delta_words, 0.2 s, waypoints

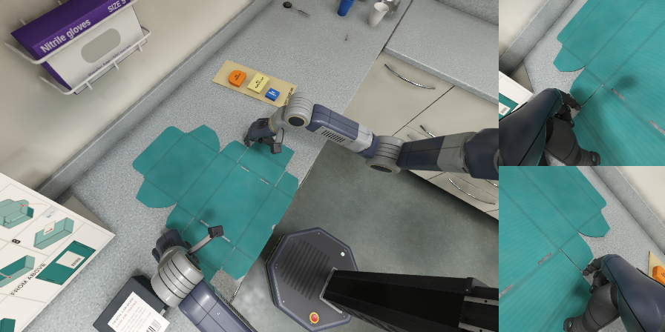R 82 671 364, 19 98 -7, -91 20 36, 54, tips 15 1 125, 15 95 125, 6 44 74, -10 40 66, -21 39 59. L -135 670 37, 14 98 -14, 69 -20 -70, 53, tips 15 -1 125, 14 -95 125, 6 -43 74, -10 -40 66, -21 -39 60. Base. Camera 694, 6 91 40, 100 -6 0

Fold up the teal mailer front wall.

R right 49 down 2 away 2 tipaway 0 close 2t501501500i500496501m500499500r500500499l501500499 L right 49 away 4 tipaway 0 close 1t501499500i502503500m500499500r500500500l501500499 B500501500
